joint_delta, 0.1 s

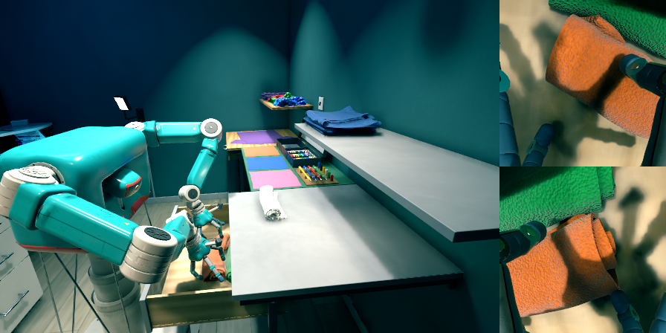R joints 71 29 -94 110 37 -72 -105, 398 -43 661, 39 12 -91, -76 -52 -39, 81, tips 0 -47 123, 96 0 108, 0 47 123, -93 0 111. L joints 93 34 -126 123 -148 57 112, 371 142 658, 38 -7 -92, 83 -40 38, 81, tips 0 47 123, 89 0 115, 0 -47 123, -94 0 110. Torso joints 336. Base. Camera 580 -790 1298, -4 94 -33, 100 3 -3

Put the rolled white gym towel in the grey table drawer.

R510509506521510488504494t500504500i500500500m500495500r496500496 L514511508520516510502494t500496500i508500494m500505500r498500498
